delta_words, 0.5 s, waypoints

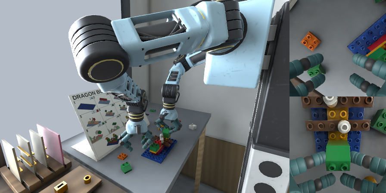R 118 377 685, 0 100 -1, -85 0 53, 25, tips 19 -20 108, 19 21 108, -19 11 105, -19 -11 105. L -34 369 540, 0 100 0, 97 0 24, 41, tips 19 29 113, 19 -29 113, -19 -28 112, -19 27 112. Base. Camera 421, 0 26 97, 100 0 0

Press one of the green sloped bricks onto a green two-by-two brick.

R up 2 tipaway 0 close 15t500506498i500489495m500501500r500500500 L left 1 open 1t500500500i500500500m500499500r500500500 B500500500
